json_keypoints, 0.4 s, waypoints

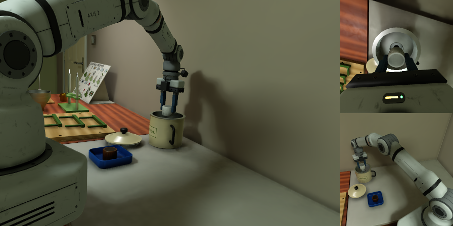R 759 176 155, 0 0 -100, 0 -100 0, 46. Base. Camera -94 -442 370, 80 57 -22, 59 -80 8
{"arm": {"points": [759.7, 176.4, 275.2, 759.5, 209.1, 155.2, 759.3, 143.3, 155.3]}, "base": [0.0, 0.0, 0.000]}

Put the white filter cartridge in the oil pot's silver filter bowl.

{"arm": {"points": [759.9, 175.8, 233.6, 759.7, 203.5, 113.6, 759.5, 147.6, 113.7]}, "base": [-0.1, 0.0, 0.000]}
